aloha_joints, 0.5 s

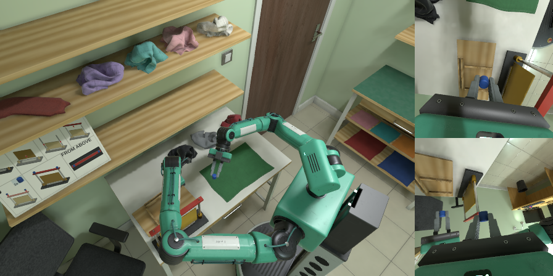R joints 74 25 -65 105 109 -64 146, 489 91 251, -25 78 -57, -95 -30 0, 20. L joints 109 43 -107 96 103 -84 -56, 621 240 196, 1 0 -100, -96 28 -1, 21. Torso joints 540. Base. Camera 84 673 1405, 39 -50 -77, -80 -60 -1
[1.908, 0.748, -1.874, 1.668, 1.792, -1.473, -0.982, 0.19, 1.283, 0.434, -1.126, 1.838, 1.896, -1.116, 2.553, 0.19, 0.540, 0.000, 0.000, 0.000]

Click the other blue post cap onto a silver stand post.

[2.033, 0.870, -1.862, 1.676, 1.853, -1.604, -1.086, 0.00, 1.296, 0.392, -1.139, 1.818, 1.877, -1.104, 2.575, 0.00, 0.539, 0.000, 0.000, 0.000]
